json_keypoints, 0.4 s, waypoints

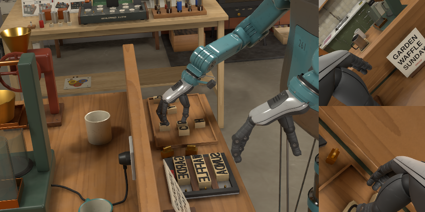R 413 -303 64, 0 0 -100, 100 -9 0, 41, tips 15 19 125, 21 74 126, 4 75 126. L 416 340 312, 0 0 -100, -97 26 0, 96, tips 15 12 123, 21 -106 124, 4 -106 125. Base. Camera 834 1122 853, -23 -87 -44, -96 28 -5
{"right": {"points": [413.2, -302.8, 184.2, 382.9, -300.1, 64.2, 443.5, -305.4, 64.2], "thumb": [15.4, 18.7, 124.8], "index": [21.0, 74.0, 125.7], "middle": [4.3, 74.9, 125.9]}, "left": {"points": [415.3, 340.5, 431.6, 359.6, 355.4, 311.4, 471.7, 325.5, 311.7], "thumb": [15.2, 12.0, 123.1], "index": [21.2, -105.7, 124.2], "middle": [4.1, -106.2, 125.3]}, "base": [0.0, 0.0, 0.000]}

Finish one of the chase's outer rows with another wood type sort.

{"right": {"points": [392.8, -393.0, 184.6, 362.3, -391.0, 64.6, 423.4, -394.4, 64.6], "thumb": [15.3, 18.8, 124.8], "index": [21.0, 73.4, 125.7], "middle": [4.4, 75.0, 125.9]}, "left": {"points": [415.3, 340.6, 431.9, 359.6, 355.6, 311.7, 471.7, 325.7, 312.0]}, "base": [-0.1, -0.1, 0.000]}
